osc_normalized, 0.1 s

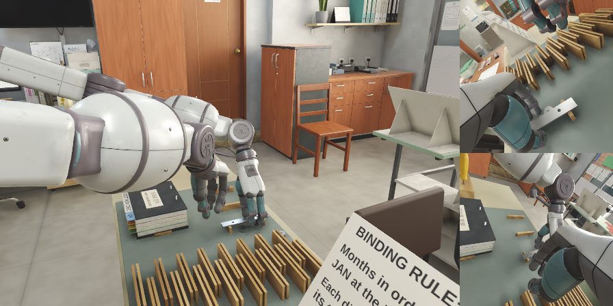R 712 145 937, -3 6 -100, 48 87 3, 14, tips 21 41 153, 33 75 154, 9 75 154. L 822 287 823, 0 0 -100, -34 94 0, 32, tips 22 -31 153, 30 -84 155, 6 -83 155. Base. Camera 751 -590 1351, 2 94 -34, 100 -2 -2

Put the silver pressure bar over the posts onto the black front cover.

[0.000, 0.000, 0.000, 0.000, 0.000, 0.000, 0.77, 0.000, 0.000, 0.000, 0.000, 0.000, 0.000, 0.000, 0.000, 0.000, 0.000, 0.000, 0.000, 0.000, 0.000, 0.000, 0.61, 0.003, -0.006, 0.000, 0.000, 0.009, 0.000, 0.000, 0.012, 0.000, 0.000, 0.000, 0.000]
